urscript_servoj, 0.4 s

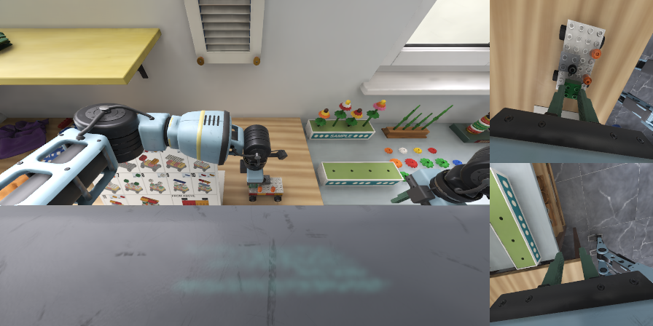R joints 108 100 -109 133 -101 79 -56, 261 -437 172, 0 1 -100, -100 -1 0, 30. L joints 91 8 -102 93 -103 77 -2, 386 -30 93, 0 0 -100, -100 0 0, 25. Torso joints 492. Base. Head 0 57. Camera 116 0 623, 55 0 -84, 0 -100 0
servoj([1.8803, 1.7437, -1.9086, 2.3242, -1.7580, 1.3825, -0.9812]) # right
rq_move(185) # right
servoj([1.5891, 0.1345, -1.7839, 1.6284, -1.8045, 1.3449, -0.0302]) # left
rq_move(198) # left
set_torso([0.492])
set_base([0.000, 0.000, 0.0000])
set_head([0.0008, 0.9943])

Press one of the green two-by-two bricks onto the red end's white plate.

servoj([1.8812, 1.7452, -1.9076, 2.3254, -1.7578, 1.3832, -0.9814]) # right
servoj([1.5944, 0.1337, -1.7822, 1.6318, -1.7987, 1.3544, -0.0263]) # left
rq_move(233) # left
set_head([0.0021, 0.9922])
